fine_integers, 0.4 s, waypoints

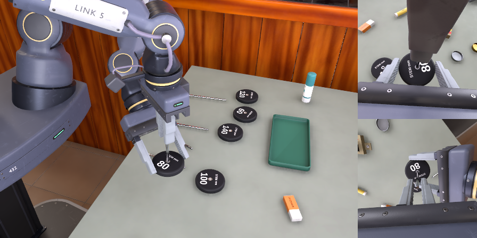R 478 80 181, 0 0 -100, -84 55 0, 14. L 478 80 106, 67 -36 -65, -48 -88 0, 69. Camera 765 -372 628, -39 69 -61, 88 48 -2
47822,7984,18098,-14931,27610,31,1438,47810,8033,10579,25936,-6542,12028,6937

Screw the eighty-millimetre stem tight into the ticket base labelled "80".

47801,7964,18167,-25494,18381,30,1438,47789,8046,10648,25926,-6541,12044,5930
